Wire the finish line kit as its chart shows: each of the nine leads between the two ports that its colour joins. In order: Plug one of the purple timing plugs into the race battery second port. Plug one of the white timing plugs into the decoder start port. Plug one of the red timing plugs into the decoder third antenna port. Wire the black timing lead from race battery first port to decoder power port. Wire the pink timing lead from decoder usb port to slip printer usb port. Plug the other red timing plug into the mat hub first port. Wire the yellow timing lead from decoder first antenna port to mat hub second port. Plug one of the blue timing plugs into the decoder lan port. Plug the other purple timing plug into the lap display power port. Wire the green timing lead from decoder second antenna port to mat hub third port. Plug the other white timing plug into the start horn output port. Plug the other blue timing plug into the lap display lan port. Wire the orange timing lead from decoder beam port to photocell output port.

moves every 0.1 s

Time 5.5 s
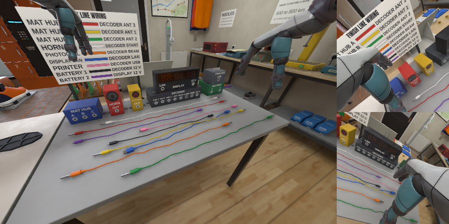C535 R575528346500600501476499597119t521486652i530630654m506630655e668513255 L422512364500600500525500403119t522514652i530370654m506370654e358510264 E486534

hold
B500499500
B499497501
B498493502
B498489502
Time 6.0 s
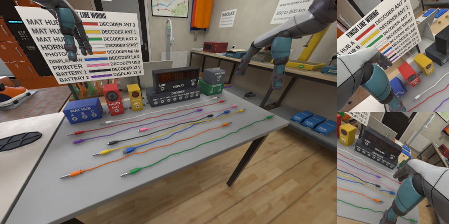C535 R575528346500600501476499597119t521486652i530630654m506630655e669513255 L422512364500600500525500403119t522514652i530370654m506370654e358510263 E486534

B497485503
B496482504
B495479505
B495476505
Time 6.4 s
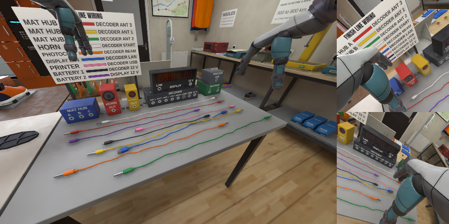C535 R575528346500600501476499597119t521486652i530630654m506630655e668513255 L422512364500600500525500403119t522514652i530370654m506370654e358510263 E486534

B494473506
B494470506
B493468507
B493466507
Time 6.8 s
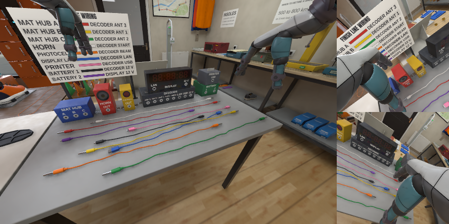C535 R575528346500600501476499597119t521486652i530630654m506630655e668513255 L422512364500600500525500403119t522514652i530370654m506370654e358510263 E486534

B492464508
B492462508
B492461509
B492461509
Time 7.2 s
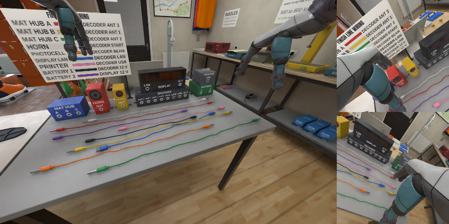C535 R575528346500600501476499597119t521486652i530630654m506630655e668513255 L422512364500600500525500403119t522514652i530370654m506370654e358510264 E486534

B491460509
B491460508
B491460508
B492461508
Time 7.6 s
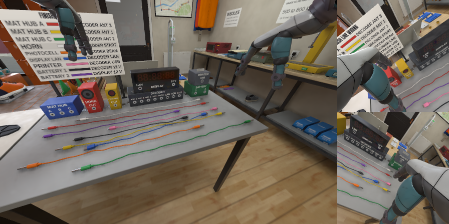C535 R575528346500600501476499597119t521486652i530630654m506630655e668513255 L422512364500600500525500403119t522514652i530370654m506370654e358510264 E486534

B492461509
B492462508
B492464508
B492466507
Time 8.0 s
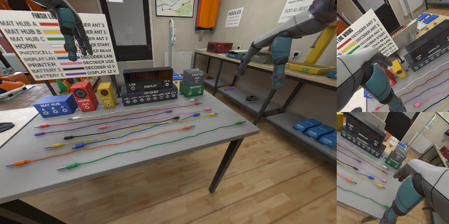C535 R575528346500600501476499597119t521486652i530630654m506630655e668513255 L422512364500600500525500403119t522514652i530370654m506370654e358510263 E486534

B493468507
B494470507
B494473506
B495476505
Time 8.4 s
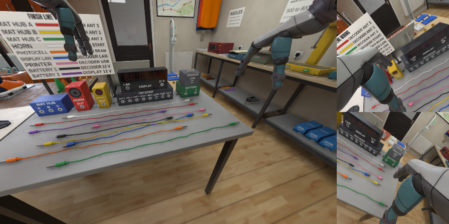C535 R575528346500600501476499597119t521486652i530630654m506630655e668513255 L422512364500600500525500403119t522514652i530370654m506370654e358510263 E486534

B495479504
B496482504
B497485504
B498489503
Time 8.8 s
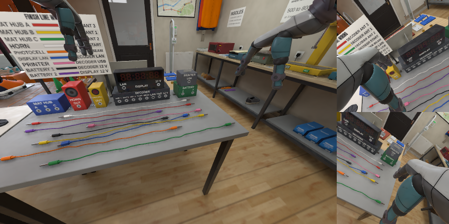C535 R575528347500600501476499597119t521486652i530630654m506630655e668513255 L422512364500600500525500403119t522514652i530370654m506370654e358510264 E486534

B498492501
hold
hold
hold
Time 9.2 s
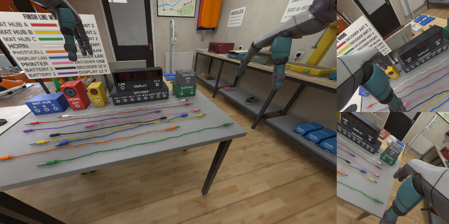C535 R575528346500600501476499597119t521486652i530630654m506630655e668513255 L422512364500600500525500403119t522514652i530370654m506370654e358510264 E486534

hold
hold
hold
hold
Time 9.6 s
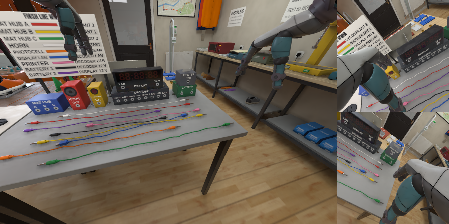C535 R575528346500600501476499597119t521486652i530630654m506630655e668513255 L422512364500600500525500403119t522514652i530370654m506370654e358510263 E486534

hold
hold
E503500
E519498
E541496
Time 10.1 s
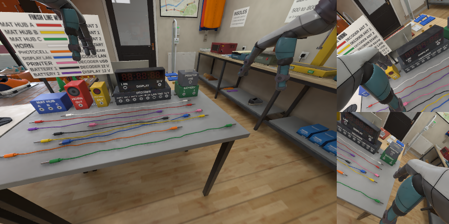C534 R579528344500600501479499598119t521486652i530630654m506630655e669513249 L427512367500600500521500402119t522514652i530370654m506370654e359510269 E488534

E558494
E554495
hold
hold
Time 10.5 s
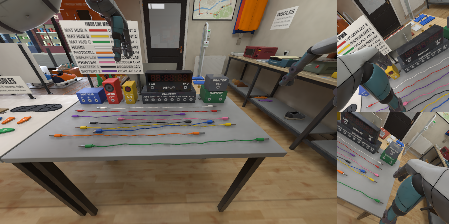C533 R601528325500600501499499600119t521486652i530630654m506630655e670513214 L456512379500600500501500400119t522514652i530370654m506370654e370510296 E499533

hold
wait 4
Lm500501500
Li498500500m500515501
Li495500500m500553484
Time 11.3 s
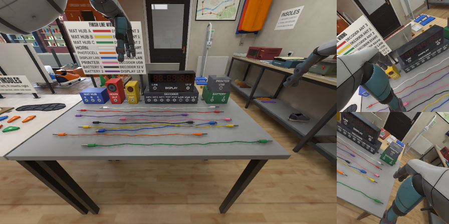C533 R602528324500600501500499600119t521486652i530630654m506630655e670513212 L458512379500600500500500400119t522514652i529370654m506374655e371511297 E500533

Li493500499m502569455
Li494500499m503552446
Lm502521461
hold
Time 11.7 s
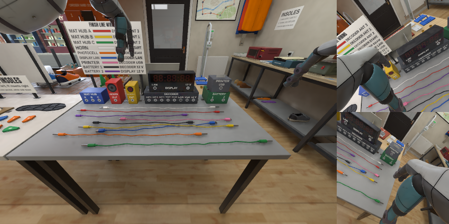C533 R602528324500600501500499600119t521486652i530630654m506630655e670513212 L458512379500600500500500400086t522514652i522371653m508444601e371511297 E500533

Lm500502492
Lm500500495
hold
hold
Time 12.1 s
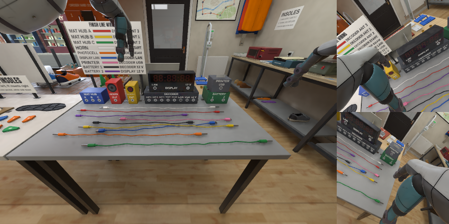C533 R602528324500600501500499600119t521486652i530630654m506630655e670513212 L458512379500600500500500400086t522514652i522371653m508445593e371511297 E500533

Ri498500500m500488500
Ri495500500m500458491
Ri493500499m501433464
Ri494500499m503442446
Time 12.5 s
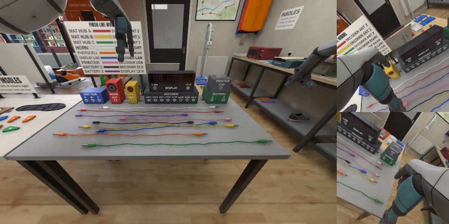C533 R602528324500600501500499600093t521486652i524629653m508571631e670513212 L458512379500600500500500400086t522514652i522371653m508445593e371511297 E500533

Rm501470456
Rm501494477
Rm501499489
hold
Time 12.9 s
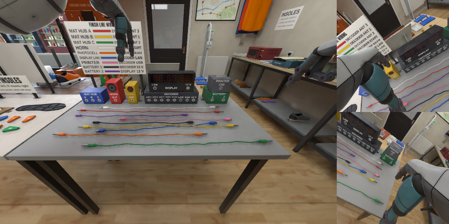C533 R602528324500600501500499600086t521486652i522629653m508555594e670513212 L458512379500600500500500400086t522514652i522371653m508445593e371511297 E500533

Rm500499497
Rt500502501i500491502 L498501500t500498501i500509502
Rt500505501i500487502 L490505501500500501500t500495501i500513502
Rt500508501i500486501 L479510502501500503500t500492501i500514501
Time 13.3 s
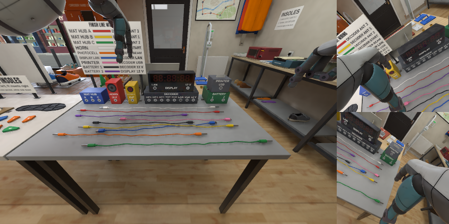C533 R602528324500600501500499600077t521489652i522618655m508555593e669513212 L455514380499600500500500400078t522511652i522382655m508445593e370511297 E500533

Rt500510501i500489500 L468516503501499504500t500489501i500511500
Rt500512501i500490500 L460520504501499505500t500488501i500510500
Ri500490498 L455522505501499505500i500510498e477511480
Ri500489492 L453523505501499505500t499495499i500511492e476512478
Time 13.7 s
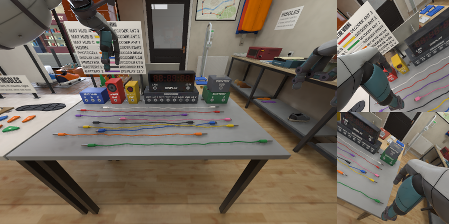C533 R602528324500600501500499600056t522503655i522604653m508555593e670514212 L438522382492600502501502400057t522498654i522396653m508445593e362516290 E500533

Rt499501498i501490487 L452524505501499506500t499494499i501510487e477514478
Rt500505499i503491484 L452524505501500505500t500492500i503509484e478513477
Rt500508500i503492489 L452524505501500505500t501492498i503508489
Rt500509498i502491494 L451523505501499505500t501490491i502509494
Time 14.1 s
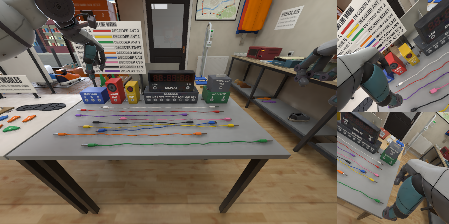C533 R602528324500600501500499600044t521509653i525591636m508555593e670514212 L417532384485599503501504400041t522488652i525409636m508445593e352522281 E500533

Rt501510492i501491499 L452524505501499505500t502489484i501510499
Rt502511484i501490500 L452523505501499504500t502489482i501510500
Rt502511482i500495500 L452524505501499504500t501491488i500505500e483511476
Rt501510488i500495500 L452524505501499505500t500491495i500505500e486509478
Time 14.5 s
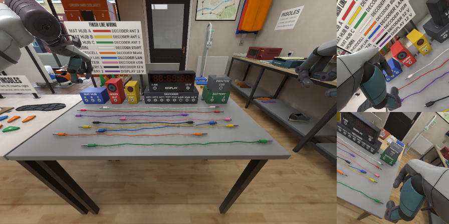C533 R602528324500600501500499600024t524524636i526581635m508555593e670513212 L396542386478598504503505400021t524474634i526419635m508445593e345528271 E500533

Rt500510495i500497500 L452524504501500505500t500491499i500503500e487510479
Rt500509499 L452524505501500505500e487510478
L451524505502499506500t500493500i500501500
Rt500504500i500499500 L453523505502499506500t500498500
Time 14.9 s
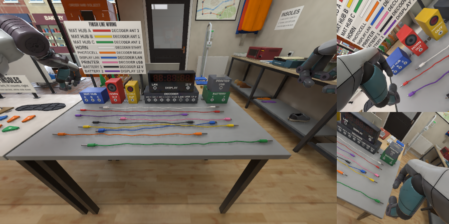C533 R602528324500600501500499600013t524533634i526578635m508555593e670513212 L375552388471595505503507400011t524465634i526422635m508445593e340532263 E500533

L458521504501499506500t500498500
Rt500503500 L463519504501499506500t500497500
Rt500504500 L472515503502499505500t500500499i500502499
Rt500500499i500498499 L480510502501500504500t501496498i501505498m500500497
